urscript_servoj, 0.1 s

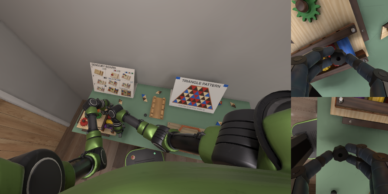R joints -48 16 66 33 -104 57, 329 140 118, 0 0 -100, 99 -12 0, 21, tips 0 -20 145, 12 19 146, -12 18 146. L joints 11 3 83 38 -70 109, 513 237 120, 0 0 -100, 61 -79 0, 19, tips 0 18 144, 12 -18 146, -12 -19 146. Torso joints 837. Base. Camera 99 -10 1025, 48 -8 -88, -16 -99 0
servoj([-0.8390, 0.2780, 1.1495, 0.5722, -1.8225, 0.9952]) # right
rq_move(213) # right
set_thumb([0.000, -0.020, 0.145]) # right
set_index([0.012, 0.019, 0.146]) # right
set_middle([-0.012, 0.018, 0.146]) # right
servoj([0.1863, 0.0452, 1.4547, 0.6608, -1.2145, 1.8991]) # left
rq_move(216) # left
set_thumb([0.000, 0.018, 0.144]) # left
set_index([0.012, -0.018, 0.146]) # left
set_middle([-0.012, -0.019, 0.146]) # left
set_torso([0.837])
set_base([0.000, 0.000, 0.0000])

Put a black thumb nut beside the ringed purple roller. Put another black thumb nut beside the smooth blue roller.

servoj([-0.8440, 0.2819, 1.1441, 0.5718, -1.8194, 0.9997]) # right
rq_move(243) # right
set_thumb([0.000, -0.011, 0.142]) # right
set_index([0.012, 0.010, 0.143]) # right
set_middle([-0.012, 0.012, 0.144]) # right
servoj([0.1930, 0.0440, 1.4553, 0.6651, -1.2178, 1.8928]) # left
rq_move(247) # left
set_thumb([0.000, 0.007, 0.140]) # left
set_index([0.012, -0.007, 0.142]) # left
set_middle([-0.012, -0.008, 0.142]) # left
set_base([-0.004, 0.017, -0.0317])
